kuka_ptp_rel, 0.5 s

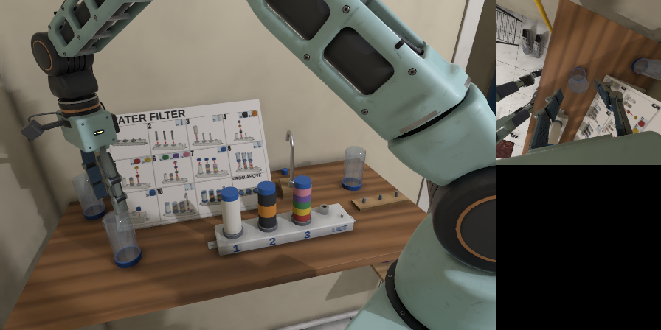R joints -24 42 -7 74 5 64 -79, 591 202 1032, 0 0 -100, 100 10 0, 76. Torso joints 414. Base. Camera 0 335 1367, 67 -58 -47, -68 -74 -5

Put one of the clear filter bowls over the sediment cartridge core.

PTP_REL {A1 0.37, A2 3.41, A3 0.74, A4 2.28, A5 0.02, A6 -5.76, A7 -0.03}
